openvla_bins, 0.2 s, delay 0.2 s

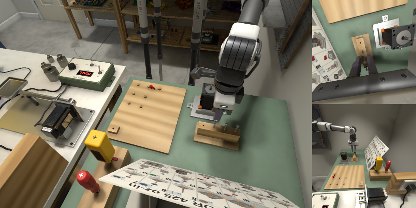R 191 29 577, 7 62 78, 28 -77 58, 19. Base. Camera 612, -7 -62 -78

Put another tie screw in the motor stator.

128 129 129 128 128 128 43 128 128 128
